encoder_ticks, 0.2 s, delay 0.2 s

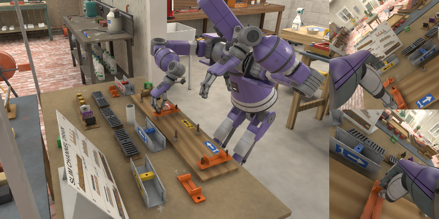R joints 124 32 -98 117 56 -87 97, 509 -56 79, -3 0 -100, 99 -17 -3, 2, tips 15 36 124, 24 53 125, 6 54 125, -10 43 55. L joints 140 73 -73 105 91 -91 24, 480 325 318, 0 0 -100, -99 17 0, 96, tips 15 12 123, 21 -106 124, 4 -106 125, -13 -107 122. Torso joints 393. Base. Camera 1111 1009 728, -45 -76 -47, -86 51 0
3456,2413,928,3377,2680,1058,3153,2,15,36,124,24,53,125,6,54,125,-10,43,55,3645,2878,1220,3247,3086,1018,2320,96,15,12,123,21,-106,124,4,-106,125,-13,-107,122,393,0,0,2048

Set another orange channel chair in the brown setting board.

3451,2412,925,3376,2674,1062,3154,0,19,55,117,21,41,120,5,46,121,-10,43,55,3645,2879,1219,3247,3086,1019,2320,96,15,12,123,21,-106,124,4,-106,125,-13,-103,122,393,0,0,2048
